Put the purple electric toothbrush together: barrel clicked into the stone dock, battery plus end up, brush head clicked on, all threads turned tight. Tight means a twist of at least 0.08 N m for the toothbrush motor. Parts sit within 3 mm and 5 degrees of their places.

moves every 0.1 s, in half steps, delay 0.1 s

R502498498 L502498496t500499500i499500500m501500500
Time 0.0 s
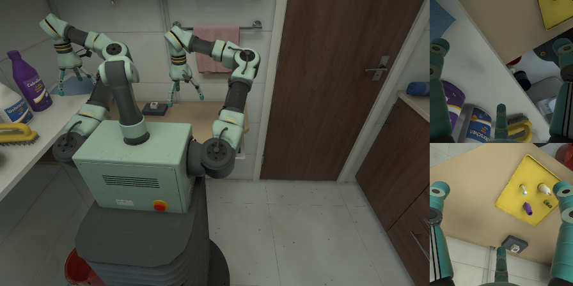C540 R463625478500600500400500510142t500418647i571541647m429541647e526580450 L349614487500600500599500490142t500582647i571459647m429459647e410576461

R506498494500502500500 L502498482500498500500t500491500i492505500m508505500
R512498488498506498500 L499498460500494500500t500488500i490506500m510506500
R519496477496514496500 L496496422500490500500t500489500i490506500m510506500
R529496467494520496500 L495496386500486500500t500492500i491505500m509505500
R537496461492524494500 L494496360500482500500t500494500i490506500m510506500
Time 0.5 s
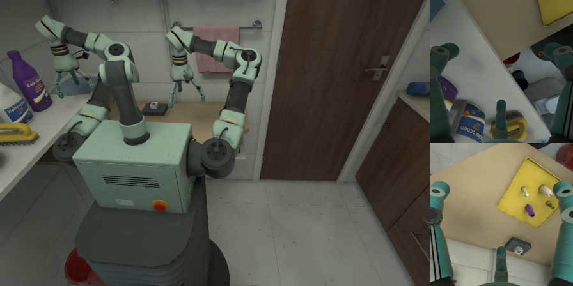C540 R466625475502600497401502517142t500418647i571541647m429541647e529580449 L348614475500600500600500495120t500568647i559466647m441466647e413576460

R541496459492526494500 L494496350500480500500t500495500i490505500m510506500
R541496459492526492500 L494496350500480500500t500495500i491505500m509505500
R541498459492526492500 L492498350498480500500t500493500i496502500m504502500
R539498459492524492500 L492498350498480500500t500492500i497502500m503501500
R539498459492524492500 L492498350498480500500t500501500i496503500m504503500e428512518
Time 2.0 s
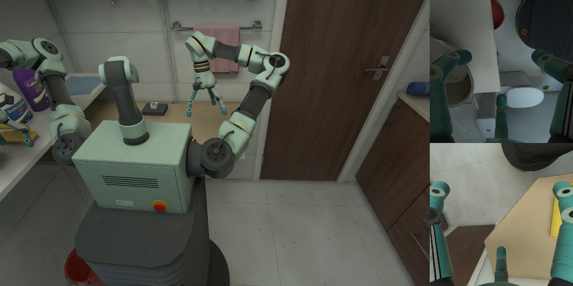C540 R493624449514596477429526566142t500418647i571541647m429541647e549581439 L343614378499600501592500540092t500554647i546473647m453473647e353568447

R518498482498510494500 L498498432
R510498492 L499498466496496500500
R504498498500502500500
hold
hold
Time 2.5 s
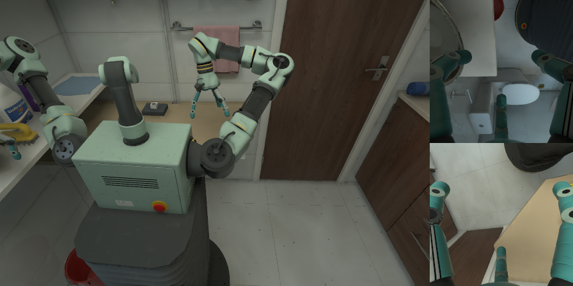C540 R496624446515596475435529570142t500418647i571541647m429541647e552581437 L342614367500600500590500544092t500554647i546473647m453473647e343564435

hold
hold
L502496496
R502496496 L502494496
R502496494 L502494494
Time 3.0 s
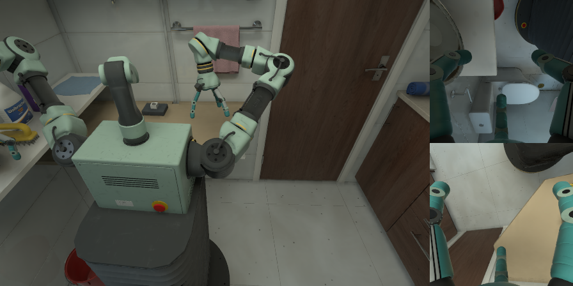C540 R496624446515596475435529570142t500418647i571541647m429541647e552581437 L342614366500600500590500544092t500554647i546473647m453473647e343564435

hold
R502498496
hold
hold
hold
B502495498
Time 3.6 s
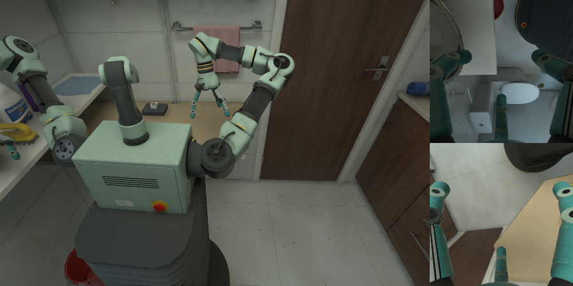C540 R496624446515596475435529570142t500418647i571541647m429541647e552581437 L342614366500600500590500544092t500554647i546473647m453473647e343563434

L502498498 B507486493
B512474487
B517464482
B521455478
B524448475
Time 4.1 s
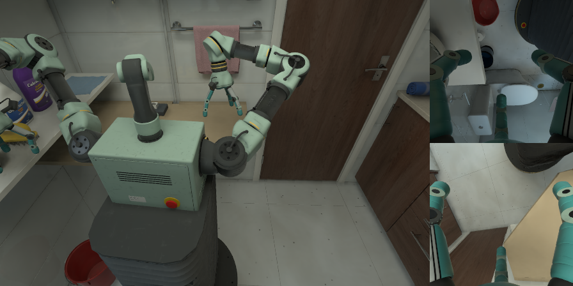C540 R512624448514596474438529573142t500418647i571541647m429541647e566581436 L355614375500600500591500540092t500554647i546473647m453473647e356563442

B526444472
B526442471
B526442471
B526444473
B524448475
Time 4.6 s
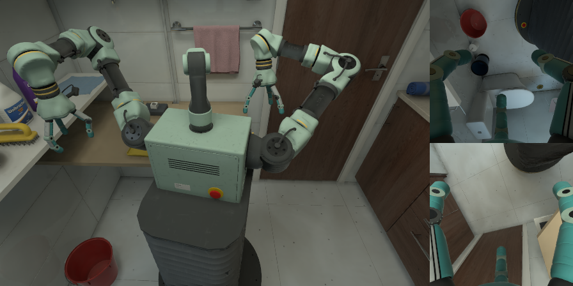C540 R553624450511596473446529579142t500418647i571541647m429541647e603581434 L389613395500600500595500531092t500554647i546473647m453473647e395563460

B520455478
B517464482
B512474487
B507484492
B504494496
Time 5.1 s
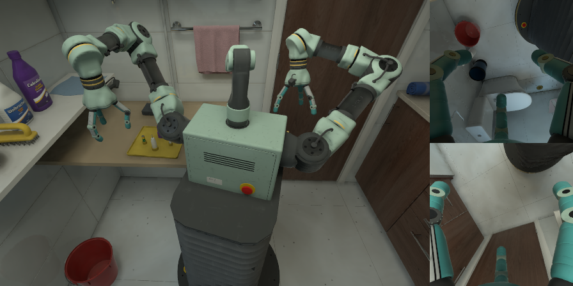C540 R580624450508596472451528582142t500418647i571541647m429541647e631581430 L413613405499600500597501524092t500554647i546473647m453473647e425563471

B508498496
B516496493
B526492489
B535489484
B543487480
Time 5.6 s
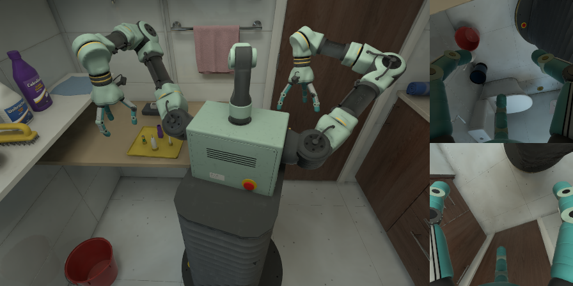C540 R588623456508596472454529584142t500418647i571541647m429541647e641581434 L419614418500600500598500521092t500554647i546473647m453473647e438564485

B549485477
B552483476
B555482475
B556482474
B555483474
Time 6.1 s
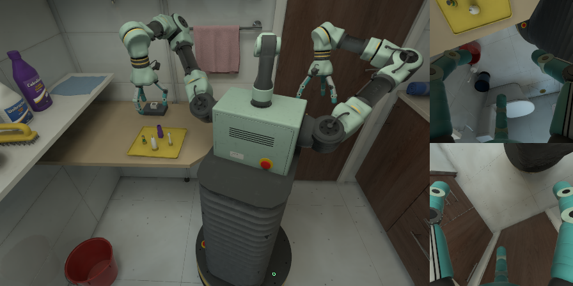C540 R610624471506596471461529588142t500418647i571541647m429541647e658581444 L439614447500600500599500512092t500554647i546473647m453473647e459564508

B551484476
B547485478
B541487481
B534489484
B525492488
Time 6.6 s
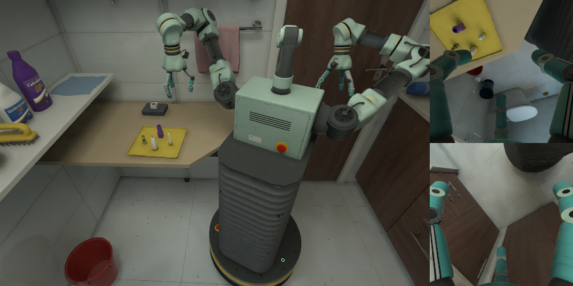C540 R634624485503596471469529590142t500418647i571541647m429541647e679581453 L461613475500600499600500504092t500554647i546473647m453473647e486563535

B515495493
hold
hold
hold
hold
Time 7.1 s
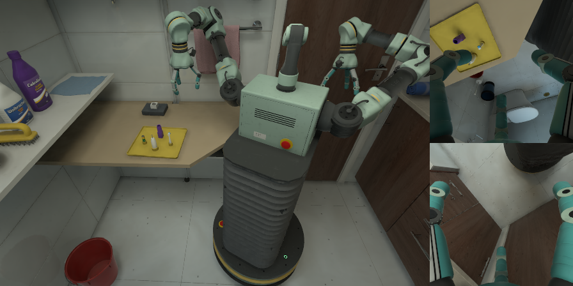C540 R638623486503596471470528591142t500418647i571541647m429541647e686581455 L465614479500600500600500502092t500554647i546473647m453473647e494563541

hold
L504496502500500500500
L502498498
R498496494500500500500
hold
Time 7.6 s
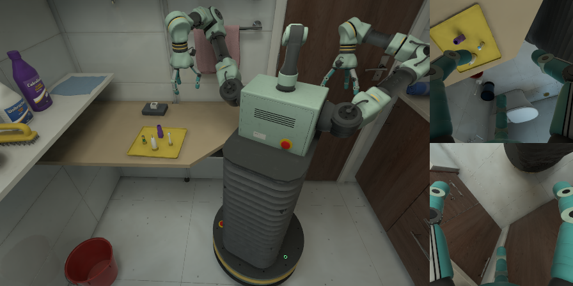C540 R638624487503596471470529591142t500418647i571541647m429541647e685581455 L465614480500600500600500502092t500554647i546473647m453473647e494563542

hold
hold
L500500498t500499500
L490506500t500491500i493504500m507504500
L476518505t500488500i490506500m510505500
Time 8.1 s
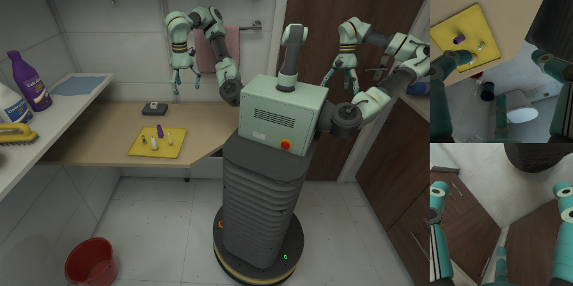C540 R638623487503596471470529591142t500418647i571541647m429541647e685581455 L465614480500600500600500503092t500554647i546473647m453473647e494563542

L450538515t500489500i490506500m510506500
L429556524t500488500i490506500m510506500
L413570530t500488500i489506500m511506500
L405576533t500487500i489506500m511506500
L403580535t500494499i494504499m510506499
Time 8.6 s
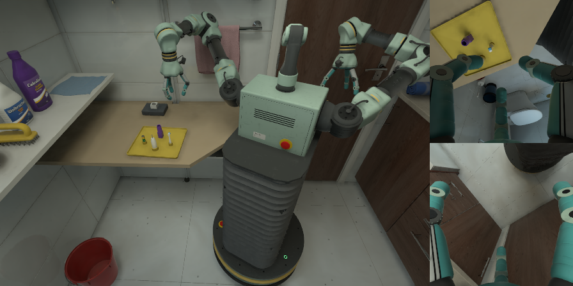C540 R638623487503596471470529591142t500418647i571541647m429541647e685581455 L451625485501600499600499502055t500534647i530482647m469482647e488569543

L405584533t500495499i495503499m505503499
L411590530t500497499i496503499m503502499
L417596528t500490497i488507496m511506496
L431600524t500498500i496502499m504502499
L444598517t500491497i489506495m512507495
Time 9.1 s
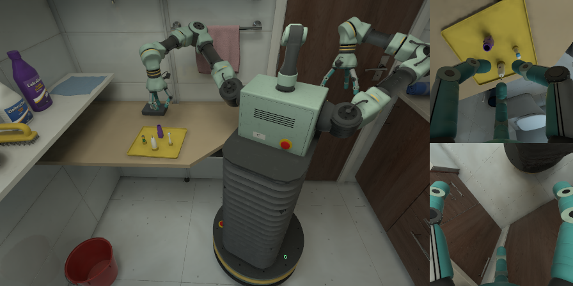C540 R638623487503596471470529591142t500418647i571541647m429541647e685581455 L431646493501600500600499503030t500523645i519489645m480488645e477578544

L462580511t500504502i505497502m496498502
L478554505
L492526500
hold
L500500498
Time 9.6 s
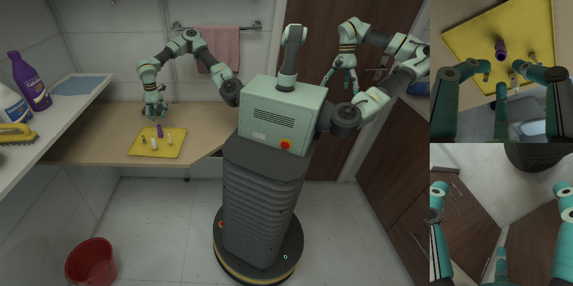C540 R638623487503596471470529591142t500418647i571541647m429541647e686581455 L424661495500600500600500503036t500526647i523487646m478487646e470586544

hold
hold
L500516498
L502538498
L502568498
L500584498
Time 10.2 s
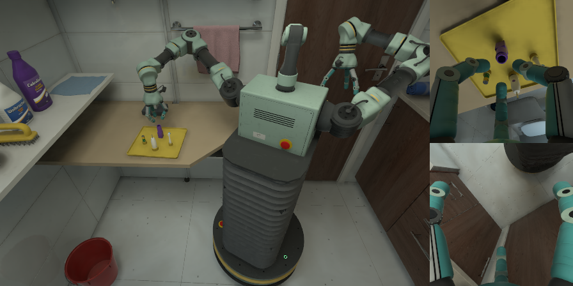C540 R638623487503596471470529591142t500418647i571541647m429541647e685581455 L424664495500600500600500502037t500526647i523487646m478487646e470587544

L500578498
L502556498
L502528498
hold
hold
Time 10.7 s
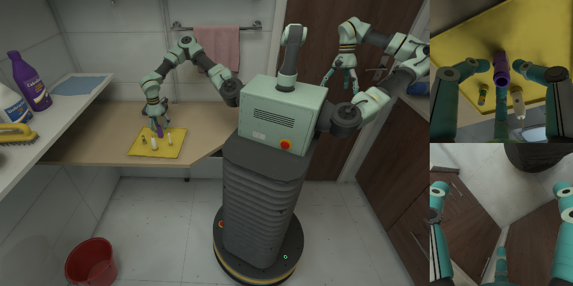C540 R638623487503596471470529591142t500418647i571541647m429541647e686581455 L424679495500600500600500502037t500526647i523487646m478487646e466593544

Lt500496500i497502500m503502500
Lt500495500i496502500m504502500
Lt500495500i496502500m504502500
Lt500495500i496502500m504502500
Lt500495500i496502500m504502500
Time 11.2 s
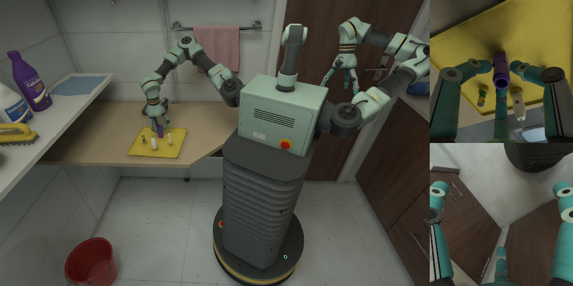C540 R638623487503596471470529591142t500418647i571541647m429541647e685581455 L424679495500600500600500503029t500522647i520488646m481489646e466593544

Lt500495500i496502500m504502500
Lt500495500i496502500m504502500
Lt500500499i496503500m499500500
Lt500495498i495503498m505504498
Lt500488494i487508492m515509491
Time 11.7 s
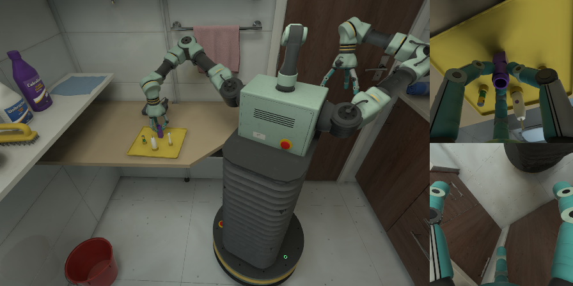C540 R638623487503596471470529591142t500418647i571541647m429541647e685581455 L424679495500600500600500503021t500518647i516491647m483490647e466593544

Lt500485493i484509490m519511489
L500498496
L500496496m516510490
L500486496
L500470498m516510491
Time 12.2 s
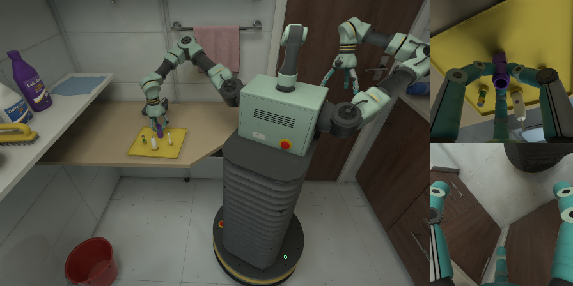C540 R638623487503596471470529591142t500418647i571541647m429541647e685581455 L424680495500600500600500503018t500516646i515491646m485491646e466593543

L502444498
L502426498e522478507
L502430498
L500446498
L500470498
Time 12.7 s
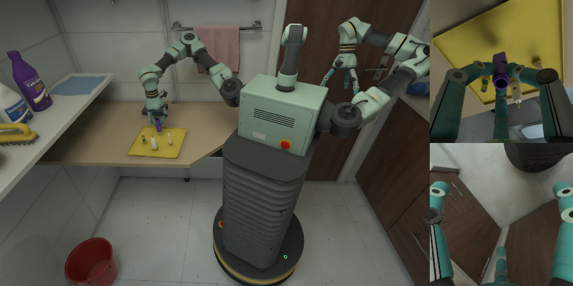C540 R638623487503596471470529591142t500418647i571541647m429541647e686581455 L424667495500600500600500502018t500516646i515491646m485491646e469589544

hold
L500494496
hold
hold
hold
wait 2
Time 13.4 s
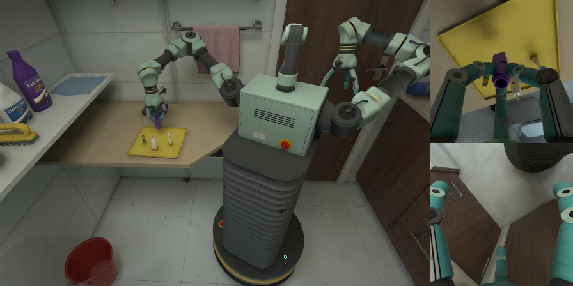C540 R638623487503596471470529591142t500418647i571541647m429541647e686581455 L424665495500600500600500503018t500516646i515491646m485491646e470588544

L502498500
hold
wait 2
L494496512
L489494532
L478488569500498500500
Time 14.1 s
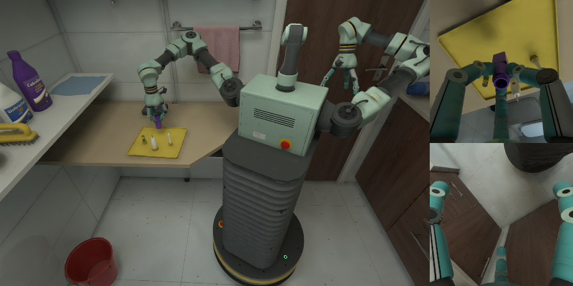C540 R638623487503596471470529591142t500418647i571541647m429541647e686581455 L424665496500600500600500503018t500516646i515491646m485491646e470588545

L471486597500496500500
L463482621500496500500
L459484629502496500500
L458484633502496500500
L458486633502496498500t500485493i483509490m516511490
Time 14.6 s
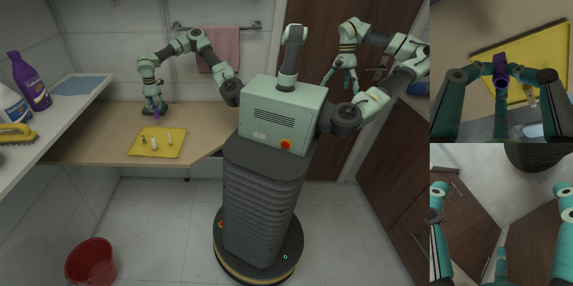C540 R638623487503596471470529591142t500418647i571541647m429541647e686581455 L417662518500600499600500505018t500516646i515491646m485491646e477586548

L458488633502494500500t500486493i484508491m515511491
L457492631t500485492i482510489m518512489
L461500625502496500500t500483491i480511488m520513488
L465508613502496500500t500481490i478513486m522514486
L472516585
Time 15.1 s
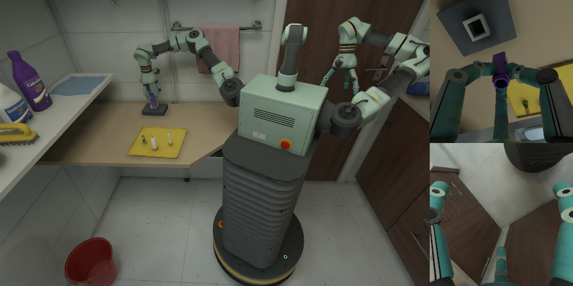C540 R638623487503596471470529591142t500418647i571541647m429541647e686581455 L407661549501600500600499508017t500516646i514491646m485491646e475588547

L481518555
L491512526
Lt500484491i481511488m519512488
Lt500487493i485509491m516510491
hold
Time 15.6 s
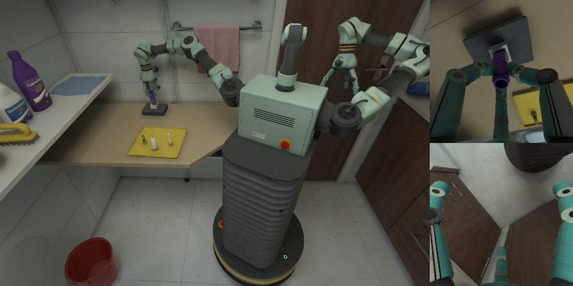C540 R638623487503596471470529591142t500418647i571541647m429541647e686581455 L403664562501600500600499509017t500516646i514491646m485491646e470593546

L502496498502500500500t500487494
L500498498
L500502498500498500500
L500508498498498502500
L500510496
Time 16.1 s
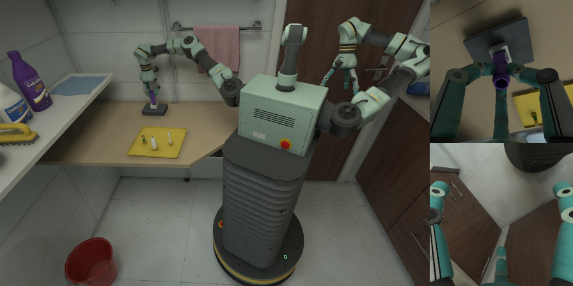C540 R638623487503596471470529591142t500418647i571541647m429541647e686581455 L403665562501600501599499510018t500516646i514492646m485491646e470594546

L500508496
L502506496
L502508498
L502512498
L500518498
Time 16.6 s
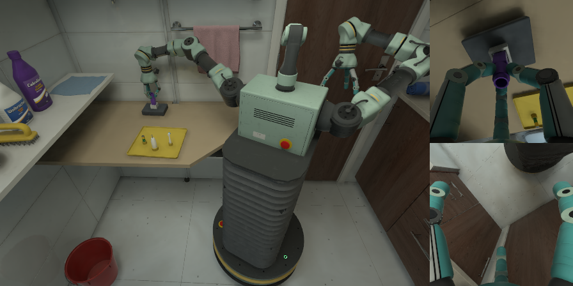C540 R638623487503596471470529591142t500418647i571541647m429541647e686581455 L403667562500600500599500510018t500516646i514491646m485492646e470595547

L500522496
L500524496
L500522496
L502524494t499485493i482511489m518510490
L502518496t499484491i479513487m521511488
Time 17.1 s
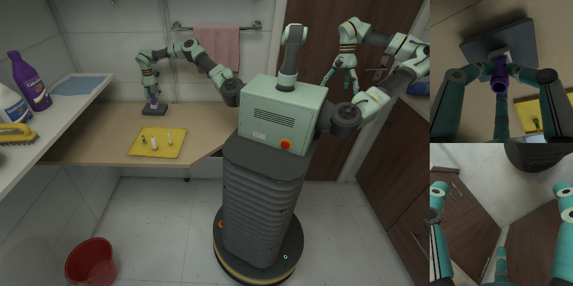C540 R638623487503596471470529591142t500418647i571541647m429541647e686581455 L403672562500600500599500510018t500515646i515491646m485492646e470598548

Lt499482490i477514486m523512486
hold
Lm524512485
Lm524511485
L502508492
L502504492
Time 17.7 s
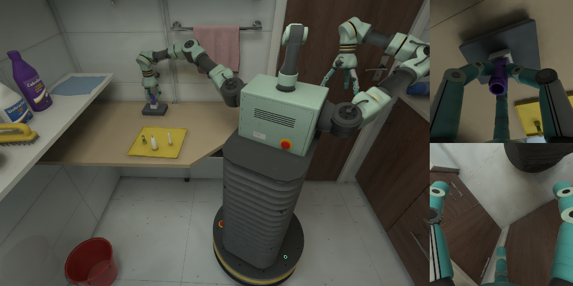C540 R638623487502596471470529591142t500418647i571541647m429541647e685581456 L403673563499600501599501510018t500514645i516490645m485492646e470599548

L502498492
L504496492
L504496492
L504496492t499484491m525511485
hold
L504496492
hold
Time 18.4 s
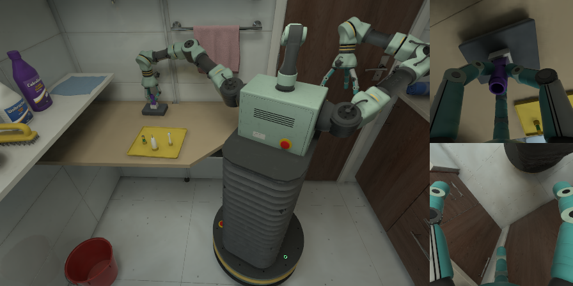C540 R638623487503596471470529591142t500418647i571541647m429541647e686581455 L403673563500600501599500510018t500514645i516490646m485491646e470598548

hold
L506496492502500502500
L506494492506500506500
L508494492510500508500i476514485m525510485
L506492494508500508500
L504492494506500506500
